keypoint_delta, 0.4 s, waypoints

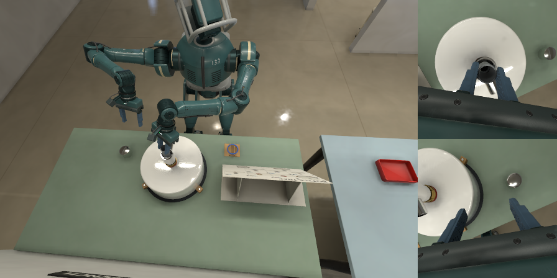R -384 730 504, -13 91 -39, -95 0 31, 76. L -216 723 357, -25 93 -28, -76 -1 65, 31. Base. Camera 1736, -3 87 48, 100 3 0

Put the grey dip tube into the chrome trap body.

R500500500499500500500500500 L500527500524500480477499520 B500500500
